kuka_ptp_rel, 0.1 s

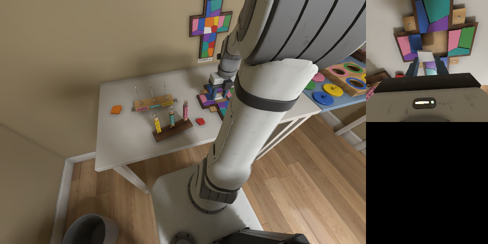R joints 28 4 124 1 52 -25, 396 -177 52, 1 1 -100, -7 -100 -1, 42. Torso joints 307. Camera -8 128 527, 54 -18 -82, -31 -95 0

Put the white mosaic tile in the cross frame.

PTP_REL {A1 0.65, A2 0.44, A3 -0.02, A4 0.04, A5 -0.41, A6 -0.67}
GRIP(35.0)
